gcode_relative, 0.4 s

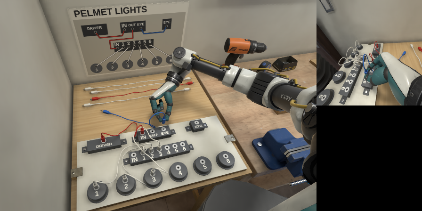R 348 -358 100, -43 63 -65, 81 59 3, 2, tips 14 34 124, 16 57 126, 7 45 65, -10 43 58, -22 41 53. Base. Camera 206 76 677, 24 -62 -74, -92 -40 4

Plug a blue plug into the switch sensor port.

G91 G1 X-0.5 Y-1.1 Z-3.1 A0.2 B-0.5 C0.2 S0.2
M100 (thumb) -0.1 0.0 1.0
M100 (index) 0.1 0.8 0.9
M100 (middle) 0.0 -0.3 2.5
M100 (ring) 0.2 -1.3 1.5
